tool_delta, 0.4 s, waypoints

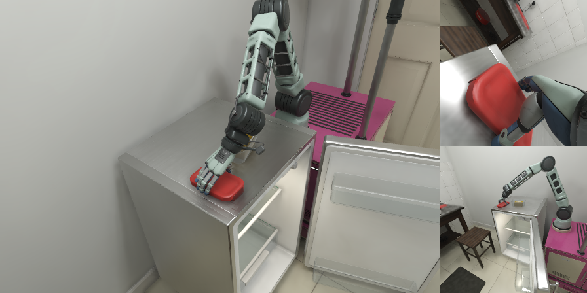R -51 639 669, -22 96 17, -63 0 -78, 81, tips 13 -16 99, 18 97 98, 3 101 97, -11 102 95, -24 98 78. Camera 1504, -4 60 80, 100 7 0

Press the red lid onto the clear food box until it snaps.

R501500503t500493497i500503499m500494505r500492505l500491507
